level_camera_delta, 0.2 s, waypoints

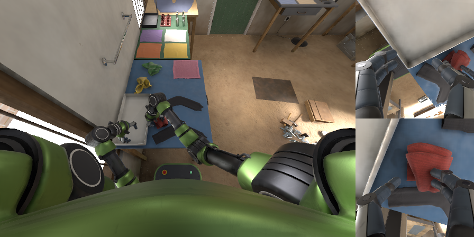R -148 761 354, 8 100 6, 78 -10 61, 57, tips 0 -36 145, 12 37 146, -12 39 146. L -284 693 247, 8 99 13, 51 -15 84, 66, tips 0 42 146, 12 -41 147, -12 -41 147. Base. Head 0 63. Camera 1575, 0 89 45, 100 0 0

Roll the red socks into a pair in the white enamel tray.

R505486503493500509501t500497500i500500500m500499500 L500500500500500500499t500500500i500501500m500501500 B500500500 E501500
